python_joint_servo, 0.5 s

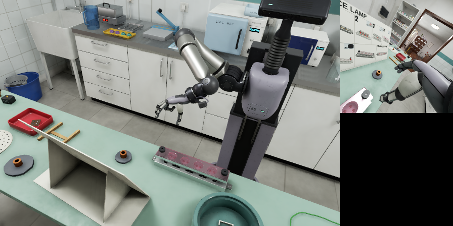R joints 169 55 21 131 71 93 -45, 432 -310 207, 35 -16 -92, 20 -95 24, 70, tips 13 -2 104, 20 81 105, 6 81 105, -8 34 55. Torso joints 729. Base. Camera 1069 -37 765, -73 -31 -61, -42 91 5
arm.servo_j([2.953, 0.958, 0.370, 2.293, 1.243, 1.628, -0.778])
arm.gripper.move(0.070)
arm.move_thumb(0.013, -0.002, 0.104)
arm.move_index(0.020, 0.081, 0.105)
arm.move_middle(0.006, 0.081, 0.105)
arm.move_ring(-0.008, 0.034, 0.055)
torso.move(0.729)
base.move(0.000, 0.000, 0.000)

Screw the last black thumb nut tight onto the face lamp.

arm.servo_j([2.953, 1.050, 0.411, 2.321, 1.170, 1.677, -0.849])
arm.gripper.move(0.071)
arm.move_index(0.020, 0.080, 0.105)
torso.move(0.728)
